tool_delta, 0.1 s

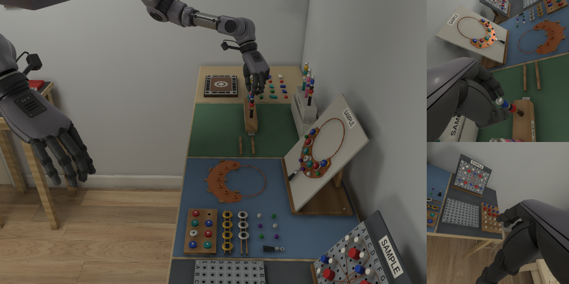R -275 404 551, 0 100 0, 87 0 -49, 96, tips 15 -12 123, 26 105 124, 5 106 125, -16 106 122, -40 102 103. L 133 619 1275, -2 100 1, -47 -1 88, 22, tips 15 -29 124, 22 -65 125, 5 -65 125, -11 -40 66, -27 -38 59. Base. Camera 777, -1 55 83, 100 1 0

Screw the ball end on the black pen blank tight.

R500500500500500500500 L501498500501499449501t500500500i500499500m500500500r500500500l500500500
